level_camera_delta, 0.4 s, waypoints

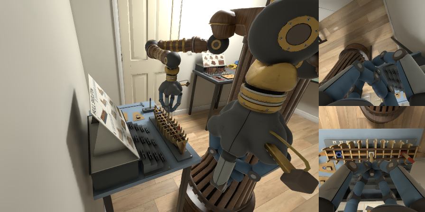R 76 450 776, 1 100 -2, -38 -1 -93, 6, tips 0 -12 179, 13 0 179, 0 14 180, -14 0 179. L 161 288 212, 1 100 0, -73 1 -68, 3, tips 0 16 165, -25 0 113, -1 -7 177, 15 0 151. Base. Camera 645, 2 49 87, 100 -4 0

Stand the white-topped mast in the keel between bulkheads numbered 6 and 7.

R500510499500500500494t499510494i492501496m499483490r511501493 L500500500500500500501t500501501i499500501m500499499r502500498 B500500500
